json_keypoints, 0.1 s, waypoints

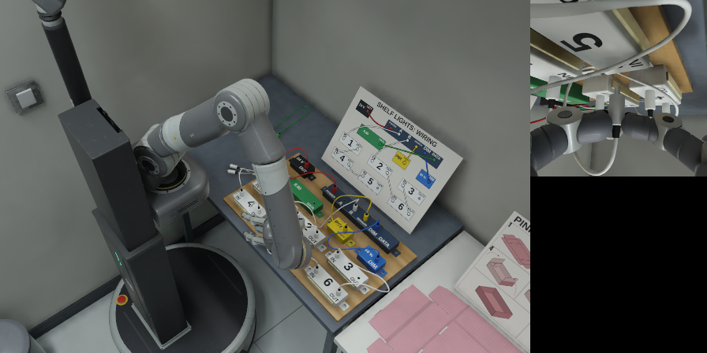R 263 -277 911, 39 67 -63, -86 51 0, 6, tips 0 -17 158, 30 95 176, 0 12 160, -30 95 176. Base. Camera -321 -952 2187, 40 50 -76, 78 -63 0
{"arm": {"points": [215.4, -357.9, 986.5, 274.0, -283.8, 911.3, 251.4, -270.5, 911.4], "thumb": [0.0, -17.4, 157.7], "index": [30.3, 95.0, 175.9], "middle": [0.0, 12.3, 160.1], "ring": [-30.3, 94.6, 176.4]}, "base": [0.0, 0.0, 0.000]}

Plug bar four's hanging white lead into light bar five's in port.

{"arm": {"points": [214.8, -357.8, 986.7, 271.0, -282.8, 911.1, 253.8, -272.6, 911.1], "thumb": [0.0, -2.8, 149.3], "index": [30.3, 94.8, 176.0], "middle": [0.0, -11.6, 144.4], "ring": [-30.3, 94.3, 176.5]}}
